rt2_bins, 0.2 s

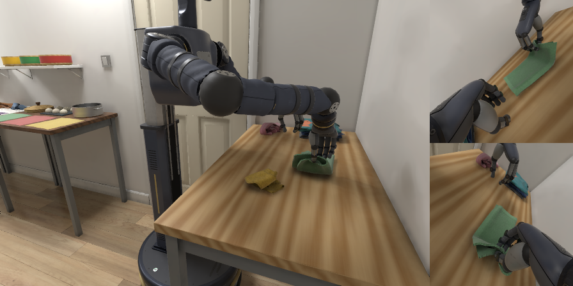R 540 -85 865, -1 -7 -100, 12 99 -7, 4, tips 16 39 122, 21 58 124, 4 59 124, -13 55 121, -28 58 109. L 437 152 892, 13 -4 -99, -96 25 -14, 28, tips 15 -25 124, 21 -68 125, 4 -68 125, -12 -69 121, -28 -71 109. Base. Camera 513 -878 1172, -36 87 -32, 93 38 -2

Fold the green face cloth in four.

0 129 136 135 119 129 128 255 128 128 128 128 128 128 128 128 128 128 128 128 128 128 128 128 128 128 128 128 128 181 128 128 128 128 128 128 128 128 128 128 128 128 128 128 128 128 128 128
